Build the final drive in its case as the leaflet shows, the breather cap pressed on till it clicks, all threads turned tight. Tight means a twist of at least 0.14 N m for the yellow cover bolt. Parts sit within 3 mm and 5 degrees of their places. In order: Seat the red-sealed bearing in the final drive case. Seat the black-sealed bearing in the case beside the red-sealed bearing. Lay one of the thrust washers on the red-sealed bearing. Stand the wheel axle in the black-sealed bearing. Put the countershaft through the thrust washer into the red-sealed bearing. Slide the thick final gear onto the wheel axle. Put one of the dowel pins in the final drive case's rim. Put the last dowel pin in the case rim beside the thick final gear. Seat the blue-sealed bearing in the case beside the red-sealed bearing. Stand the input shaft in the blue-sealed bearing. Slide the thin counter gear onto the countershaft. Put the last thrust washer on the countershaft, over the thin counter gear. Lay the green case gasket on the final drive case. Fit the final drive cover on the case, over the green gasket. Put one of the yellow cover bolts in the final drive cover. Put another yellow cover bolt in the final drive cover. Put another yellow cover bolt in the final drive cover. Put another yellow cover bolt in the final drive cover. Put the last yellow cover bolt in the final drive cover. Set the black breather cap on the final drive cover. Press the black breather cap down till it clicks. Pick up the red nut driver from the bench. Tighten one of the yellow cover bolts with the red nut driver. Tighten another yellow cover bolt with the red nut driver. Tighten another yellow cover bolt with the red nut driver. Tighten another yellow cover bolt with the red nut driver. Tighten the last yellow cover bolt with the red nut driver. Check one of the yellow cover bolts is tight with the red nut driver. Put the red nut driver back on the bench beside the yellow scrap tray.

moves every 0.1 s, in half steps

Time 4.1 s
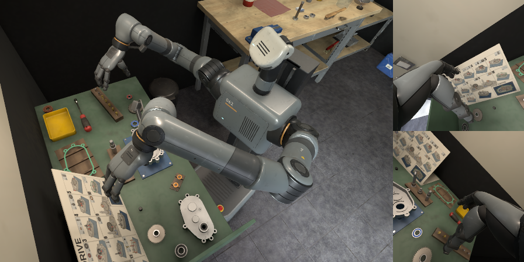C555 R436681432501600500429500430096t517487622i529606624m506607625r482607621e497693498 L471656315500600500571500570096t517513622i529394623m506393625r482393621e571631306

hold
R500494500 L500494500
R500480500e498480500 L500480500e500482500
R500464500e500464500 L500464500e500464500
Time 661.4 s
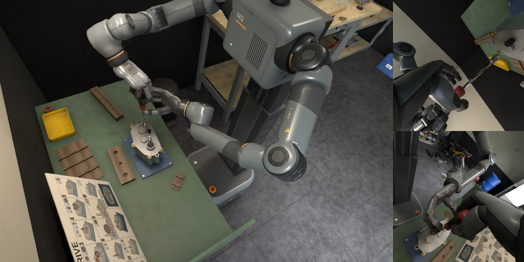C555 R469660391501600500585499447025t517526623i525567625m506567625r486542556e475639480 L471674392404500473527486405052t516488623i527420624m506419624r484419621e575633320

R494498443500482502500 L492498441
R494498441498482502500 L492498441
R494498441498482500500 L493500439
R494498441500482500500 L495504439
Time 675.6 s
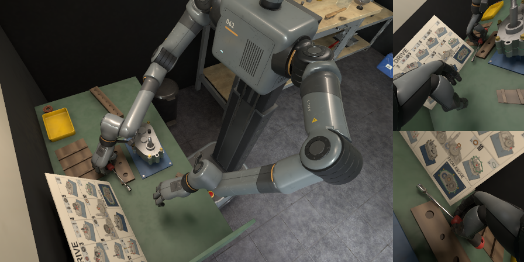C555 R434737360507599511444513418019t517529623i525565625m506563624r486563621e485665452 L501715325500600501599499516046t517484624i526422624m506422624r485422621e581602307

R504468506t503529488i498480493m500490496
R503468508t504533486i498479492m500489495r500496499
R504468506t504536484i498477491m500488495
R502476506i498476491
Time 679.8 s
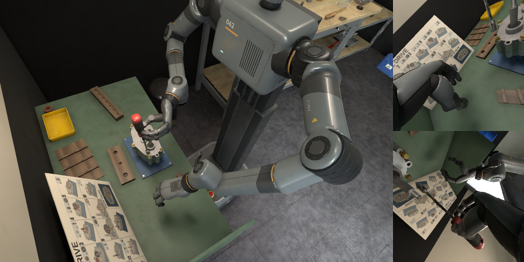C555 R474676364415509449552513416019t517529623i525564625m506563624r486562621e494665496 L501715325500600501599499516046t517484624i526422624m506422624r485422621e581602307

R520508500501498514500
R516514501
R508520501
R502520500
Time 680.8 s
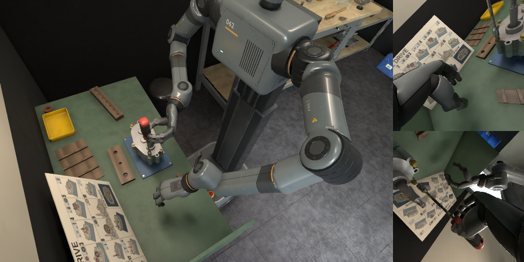C555 R478680364415504448552516416019t517529623i525564625m506563624r486562621e498667496 L501715325500600501599499516046t517484624i526422624m506422624r485422621e581602307

R504504502502498504500
R502504502
R500504500
R500504500
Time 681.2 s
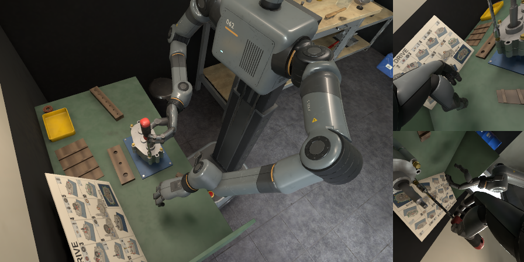C555 R478681365415502447552518417019t517529623i525564625m506563624r486562621e498667496 L501715325500600501599499516046t517484624i526422624m506422624r485422621e581602307

R502504500
R500504500
R500502500
R500502500t503532487i498479492m500490496r500495498
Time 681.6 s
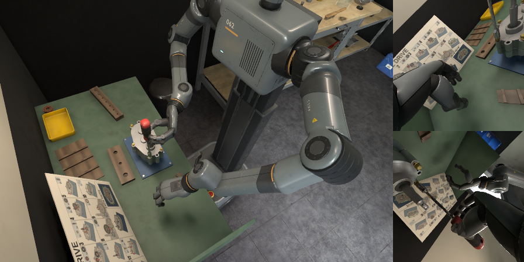C555 R478682365415502447552518417019t517529623i525564625m506563624r486562621e498667496 L501715325500600501599499516046t517484624i526422624m506422624r485422621e581602307

hold
R500502500t504531486i498481492m500489496
Rt505529487i498482493r500499500
Rt505528488
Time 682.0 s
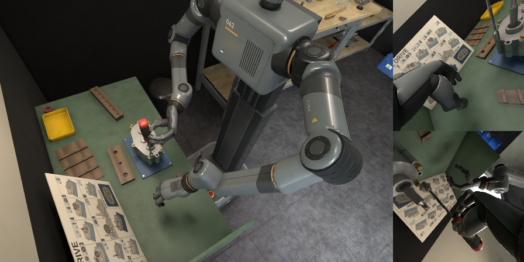C555 R478682365415502447552518417012t516533622i525561624m506563625r486559620e499667496 L501715325500600501599499516046t517484624i526422624m506422624r485422621e581602307

hold
Rt504527489i499483494
Rt504526490i499483494m500488495
Rt503524491i499484495m500488495r500499500
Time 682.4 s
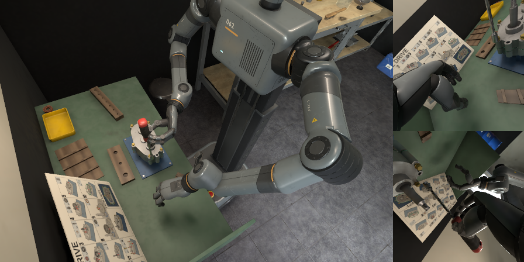C555 R478682365415502447552518417014t517532623i525562625m506564625r486559620e499667496 L501715325500600501599499516046t517484624i526422624m506422624r485422621e581602307

Rt503523491i499485495 Le518518497
Rt502523491m500489495r500500501 L500500502e536534495
R502500500t502522492i499486495 Le538540497
Rt502522492 Le538540499
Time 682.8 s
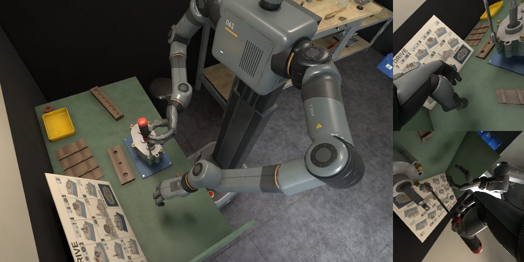C555 R478682365415502447552518417016t517531623i525562625m506564626r486559621e499667496 L501715325501600501599499516046t517484624i526422624m506422624r485422621e587607306

Rr500499500 Le540542501
Le542546503
Le544544505
Rt503524491 Le539550509
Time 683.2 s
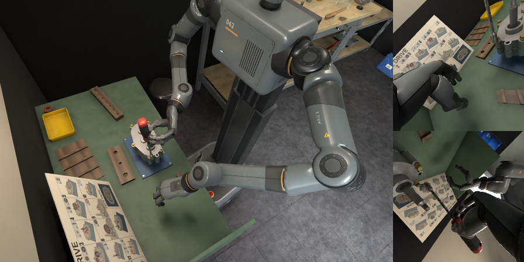C555 R478682365415502447552518417017t517530623i525562625m506564626r486559621e499667496 L500715325501600501599499516046t517484624i526422624m506422624r485422621e596617307

Le539552513
Le537554517
Le535554519
Rt503525491i499485495m500488495r500499500 L502502502e534558523
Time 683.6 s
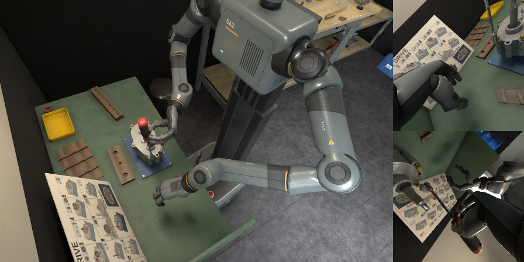C555 R478682365415502447552518417017t517530623i525562625m506564626r486559621e499667496 L501715325501600501599499516046t517484624i526422624m506422624r485422621e603628310

Le534562529
Le532566534
Le527568540
Le524572548
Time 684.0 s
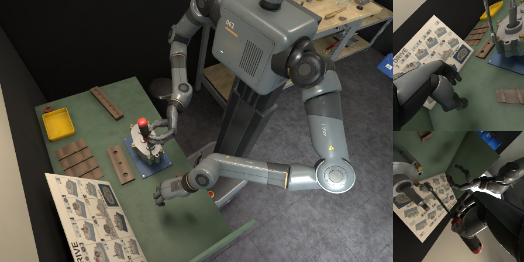C555 R478682365415502447552518417017t517530623i525562625m506564626r486559621e499667496 L501715325500600501599500515046t517484624i526422624m506422624r485422621e610642317

Le520574556
Le513576565
Rt502524491 Le508556553
hold
